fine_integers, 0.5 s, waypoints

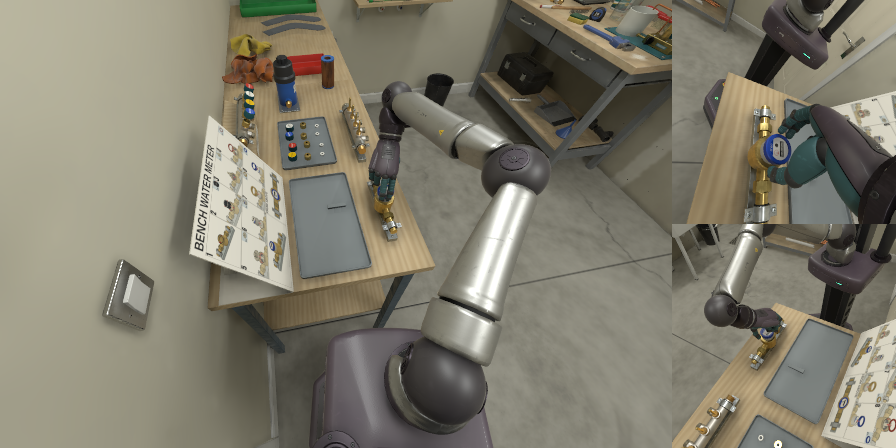R 547 32 106, -2 0 -100, -99 17 2, 52, tips 15 12 124, 24 78 125, 6 79 125, -10 41 57, -22 41 52. Camera 15 156 688, 57 2 -82, 4 -100 0
54653,3240,10579,20137,-23923,-125,5168,1457,1181,12447,2413,7833,12534,646,7863,12533,-955,4090,5735,-2201,4075,5174

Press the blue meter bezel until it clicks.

54676,3247,11995,20131,-23923,-113,4992,1453,1340,12447,2410,7856,12531,642,7887,12529,-951,4050,6459,-2140,3978,5778
